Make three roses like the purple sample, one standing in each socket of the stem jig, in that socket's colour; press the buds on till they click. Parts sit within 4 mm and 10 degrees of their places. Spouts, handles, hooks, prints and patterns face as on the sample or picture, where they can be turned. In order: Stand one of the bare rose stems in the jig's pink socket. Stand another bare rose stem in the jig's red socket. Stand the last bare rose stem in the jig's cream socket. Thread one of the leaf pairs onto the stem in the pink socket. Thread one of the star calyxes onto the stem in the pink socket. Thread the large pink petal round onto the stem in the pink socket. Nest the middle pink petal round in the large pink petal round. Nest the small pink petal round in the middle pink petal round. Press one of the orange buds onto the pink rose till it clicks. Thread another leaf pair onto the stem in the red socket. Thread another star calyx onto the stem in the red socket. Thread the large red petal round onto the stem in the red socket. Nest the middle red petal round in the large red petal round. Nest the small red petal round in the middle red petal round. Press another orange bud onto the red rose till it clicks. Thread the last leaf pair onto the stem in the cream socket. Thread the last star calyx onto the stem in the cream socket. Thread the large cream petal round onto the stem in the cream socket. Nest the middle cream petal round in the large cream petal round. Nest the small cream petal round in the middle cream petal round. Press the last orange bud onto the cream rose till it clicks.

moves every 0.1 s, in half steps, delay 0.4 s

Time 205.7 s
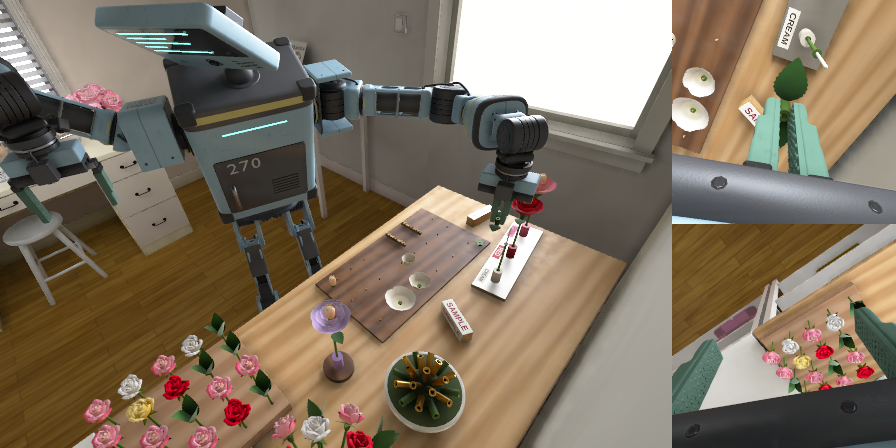C539 R367589384499600500593501537110e308542433 L591633411500600500581500442009e569589482

hold
hold
hold
L500502500
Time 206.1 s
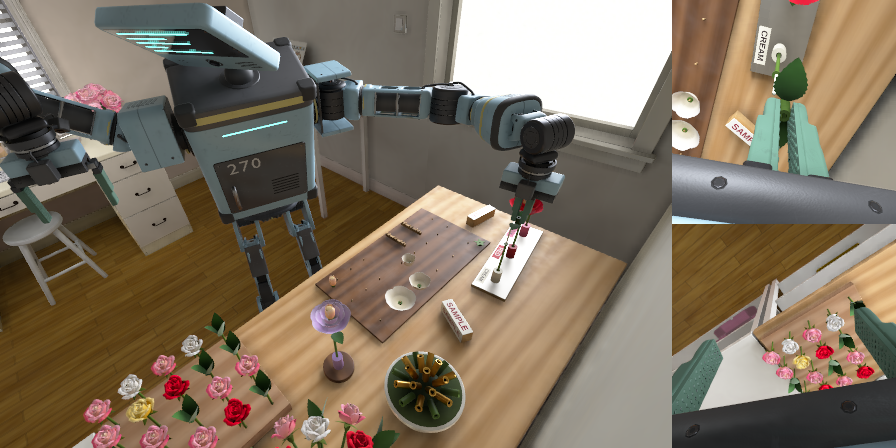C539 R367589384499600500593501537110e308542433 L599636411500600500577500436009e569589481

L497504503
L495506504
L493506505
L493508505
L493508505
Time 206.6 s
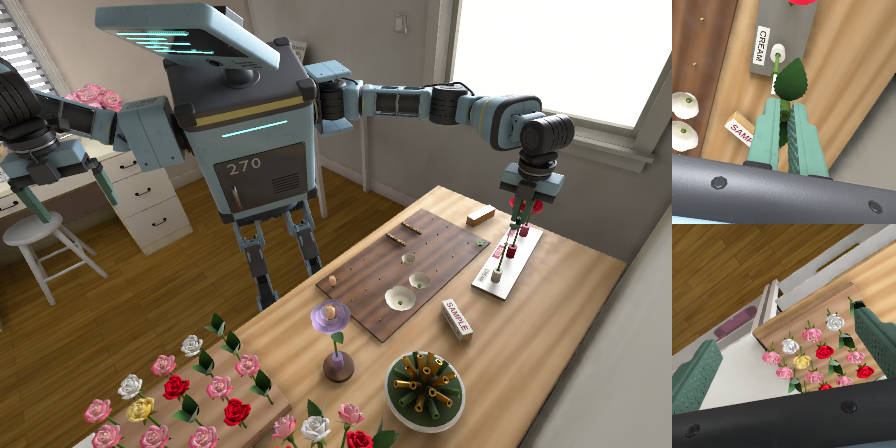C539 R367589384499600500593501537110e308542433 L598636411500600500577500436009e569589482

L495508504
L497508503
L499510503
L500512500
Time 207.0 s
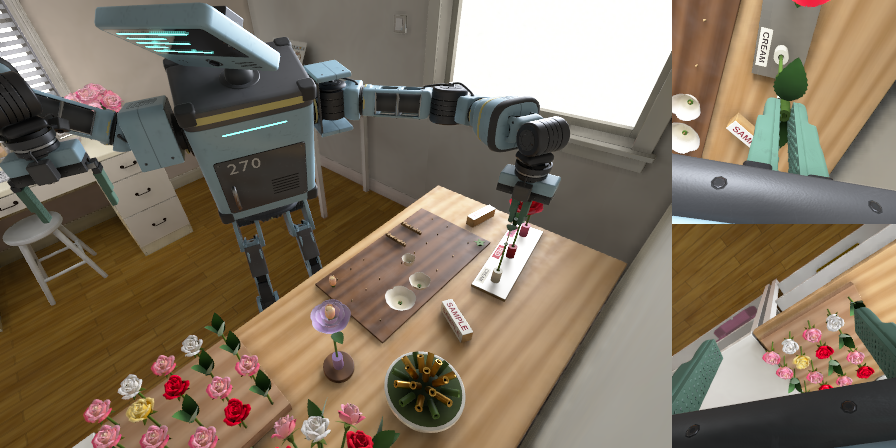C539 R367589384499600500593501537110e308542433 L597638412500600500577500436009e569590483

L500512500
L499510498
L500510500
L500512500
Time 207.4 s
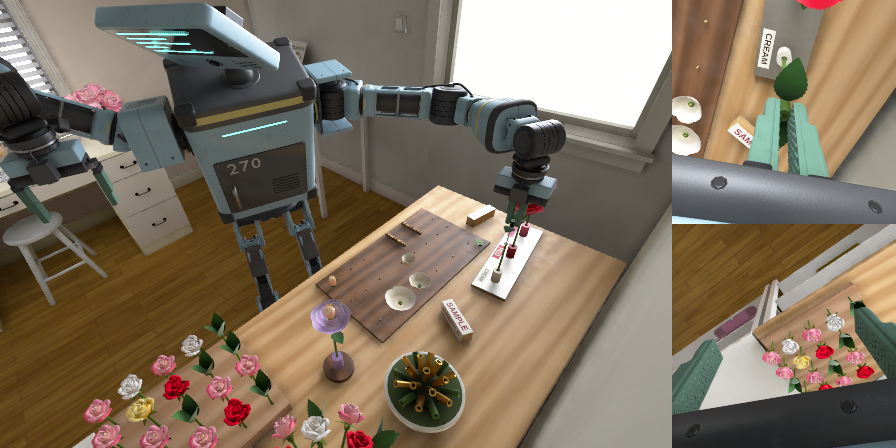C539 R367589384499600500593501537110e308542433 L597640413500600500577500436009e570591484

L500512500
L500510500
L500510500
L500510500
